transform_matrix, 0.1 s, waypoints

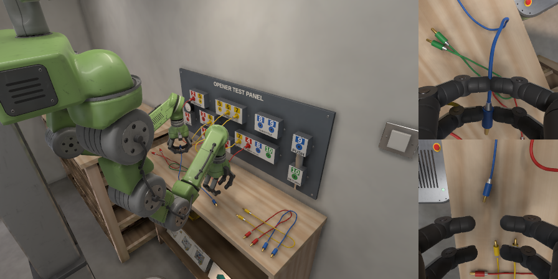R 454 -79 102, 0 0 -100, 100 2 0, 24, tips 19 -20 130, 18 20 131, -18 20 130, -18 -20 130. L 479 220 135, 0 0 -100, -87 50 1, 0, tips 19 7 129, 18 -4 130, -18 -11 129, -18 12 129. Base. Camera -57 -666 805, 54 67 -51, 76 -65 -6
right matrix: -0.018 1.000 -0.003 0.454 1.000 0.018 0.000 -0.079 0.000 -0.003 -1.000 0.102; gripper: 0.024; thumb: 0.019 -0.020 0.130; index: 0.018 0.020 0.131; middle: -0.018 0.020 0.130; ring: -0.018 -0.020 0.130
left matrix: -0.499 -0.867 -0.005 0.479 -0.867 0.499 0.003 0.220 -0.001 0.006 -1.000 0.135; gripper: 0.000; thumb: 0.019 0.007 0.129; index: 0.018 -0.004 0.130; middle: -0.018 -0.011 0.129; ring: -0.018 0.012 0.129
base: 0.000 0.000 0.000

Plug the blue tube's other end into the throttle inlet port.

right matrix: -0.028 1.000 -0.011 0.453 1.000 0.028 -0.002 -0.079 -0.001 -0.011 -1.000 0.103; index: 0.018 0.020 0.130
left matrix: -0.499 -0.867 -0.006 0.479 -0.867 0.499 0.003 0.220 0.001 0.006 -1.000 0.135; thumb: 0.019 -0.001 0.124; index: 0.018 0.011 0.120; middle: -0.018 0.003 0.121; ring: -0.018 -0.003 0.122
base: 0.000 -0.001 0.000
